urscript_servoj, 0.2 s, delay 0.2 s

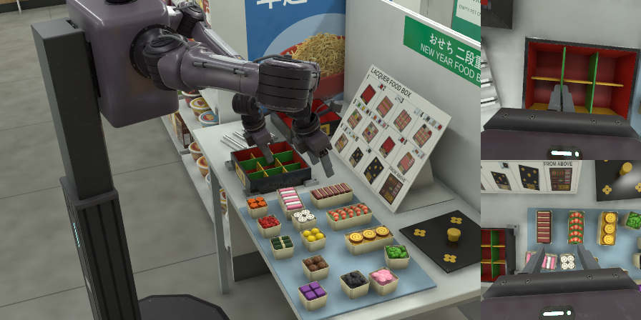R joints 102 71 -121 125 -60 -23 -37, 429 -286 175, 32 -3 -95, -8 -100 0, 63. L joints 73 20 -111 94 -55 -33 -32, 453 30 41, 29 -5 -95, -18 -98 0, 2. Torso joints 784. Base. Camera -360 -1399 980, 39 78 -50, 88 -48 -6
servoj([1.7835, 1.2444, -2.1113, 2.1831, -1.0548, -0.4079, -0.6466]) # right
rq_move(109) # right
servoj([1.2810, 0.3540, -1.9295, 1.6381, -0.9574, -0.5683, -0.5548]) # left
rq_move(250) # left
set_torso([0.784])
set_base([0.000, 0.000, 0.0000])

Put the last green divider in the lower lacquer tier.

servoj([1.2632, 0.3454, -1.9424, 1.6113, -0.9271, -0.5723, -0.5777]) # left
rq_move(255) # left
set_base([0.000, 0.000, 0.0003])
